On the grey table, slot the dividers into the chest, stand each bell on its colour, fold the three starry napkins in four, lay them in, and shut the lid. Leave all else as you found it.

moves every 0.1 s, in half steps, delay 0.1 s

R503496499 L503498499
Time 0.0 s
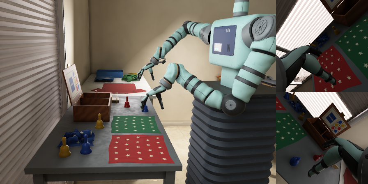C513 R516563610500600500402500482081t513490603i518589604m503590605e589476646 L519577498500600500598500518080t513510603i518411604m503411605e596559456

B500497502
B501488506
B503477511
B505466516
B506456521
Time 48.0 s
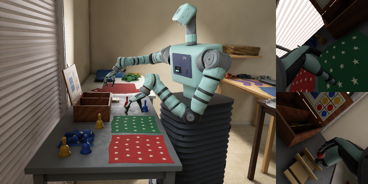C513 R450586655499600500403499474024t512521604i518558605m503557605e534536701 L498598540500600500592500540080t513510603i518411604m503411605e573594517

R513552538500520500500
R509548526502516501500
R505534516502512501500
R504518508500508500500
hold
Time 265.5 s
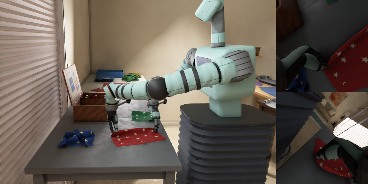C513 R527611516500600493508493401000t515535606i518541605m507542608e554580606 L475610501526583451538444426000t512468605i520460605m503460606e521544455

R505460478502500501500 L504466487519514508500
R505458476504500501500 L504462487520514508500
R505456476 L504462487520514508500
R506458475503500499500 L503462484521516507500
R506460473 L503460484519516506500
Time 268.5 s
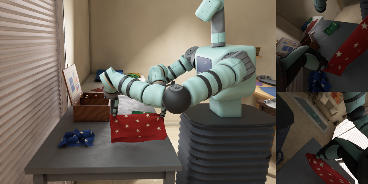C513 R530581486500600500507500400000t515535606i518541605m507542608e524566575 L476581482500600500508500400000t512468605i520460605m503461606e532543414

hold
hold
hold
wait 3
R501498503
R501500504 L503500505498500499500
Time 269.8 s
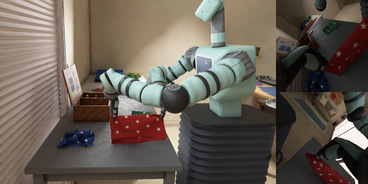C513 R530583489500600497507497400000t515535606i518541605m507542608e528569581 L476583484500600496508496400000t512468605i520460605m503461606e530543417

R501502523494500500500e523520526 L501502523494500500500
R499504523494500500500e518516529 L499502523494500500500
R501508517494500500500 L501506517492500500500
R501510511494500500500 L501510511494500500500
R501512504494500498500 L501510504496500501500
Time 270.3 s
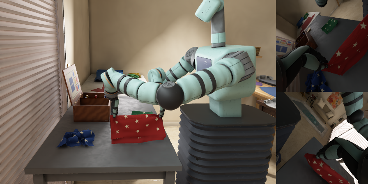C513 R530585494501600491508491401000t515535606i518541605m507542608e532573587 L475585490501599490508490401000t512468605i520460605m503461606e527542421

R503512497496500499500 L503510497496500501500
R504508495497500501500 L504508495
R501504496498500499500 L503504497498500499500
R501502498498500499500 L503500499
L502498501
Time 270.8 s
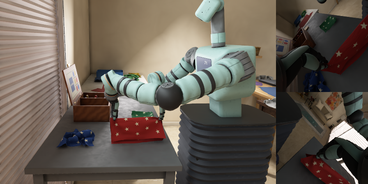C513 R530588493501599487508487401000t515535606i518541605m507542608e536577588 L475588489501599486508486401000t512468605i520460605m503461606e527543422

hold
hold
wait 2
R502502507496500499500 L501502504496500501500
R502508513492500500500 L500508513492500500500
R502510521489500501500 L500510521490500499500
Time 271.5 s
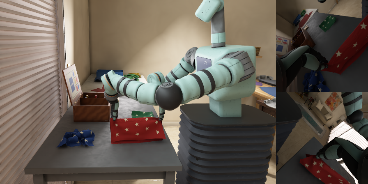C513 R530589494501599485508485401000t515535606i518541605m507542608e537577589 L475589490501599485508485401000t512468605i520460605m503461606e527543423

R501512530489500501500 L499512529487500500500
R500512534488500498500 L500512534487500500500
R500512534490500499500 L499510535489500501500
R500514534492500500500 L500512534492500500500
R498516533492500500500e541508531 L501514532492500500500
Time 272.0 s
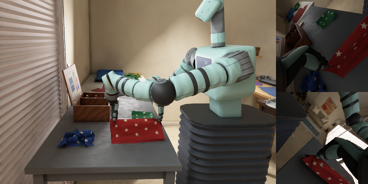C513 R529592501502597475508475404000t515535606i518541605m507542607e547581599 L474593497502597475507475404000t512468605i520460605m503461606e523542433

R499518531492500500500 L499516531492500500500
R499518529494500500500 L499516529494500500500
R500518527496500499500 L500518527496500501500
R500520527496500499500 L500518527496500501500
R500520527 L500518527496500501500
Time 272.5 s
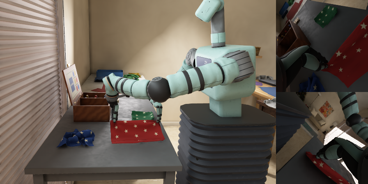C513 R529599511503595468507468406000t515535606i518541605m507542607e559582608 L474599506503595468507467406000t512468605i520460605m503461606e521543447

R500520527496500501500 L502520528496500501500
R500520527496500501500 L502520528496500501500
R500518527496500499500 L500518527
R500520527496500499500 L500518527497500501500
R499522525e527502508 L501520525496500501500
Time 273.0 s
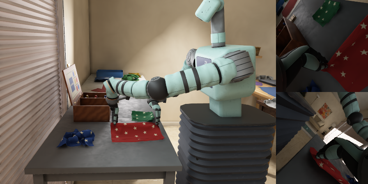C513 R528604518503593464507464407000t515535606i518541605m507542607e565581613 L473604514503593464507464407000t512468605i520460605m503461606e522544456

R500520521e522504505 L500518521
R501518517500500500500e515500507 L501516517
R500512513 L503512511
R500506506 L503506505
L502502501
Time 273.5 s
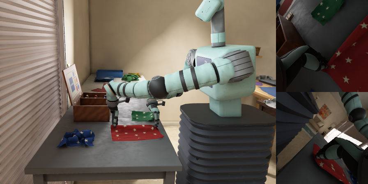C513 R528610524503593463507463407000t515535606i518541605m507542607e571581615 L473610520503593462507462408000t512468605i520460605m503461606e524545467

R503498499 L503498499
hold
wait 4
R501498496 L504496495
hold
R501496496
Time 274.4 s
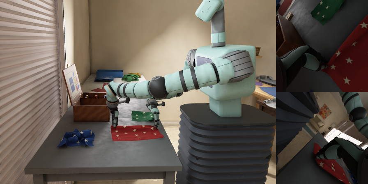C513 R528611524503593463507463407000t515535606i518541605m507542607e571581615 L473611520503593462507462408000t512468605i520460605m503461606e524545467

hold
hold
R502498501502500501500t500523490 L503496499504500501500i497511495
R501498503506500502500t499514494i499494497m497496496 L502496501506500500500t502488495i498504498m500500498
R501498503510500501500t498495499i501512502m497509499 L503496503510500501500t502504499i500488501m500487501
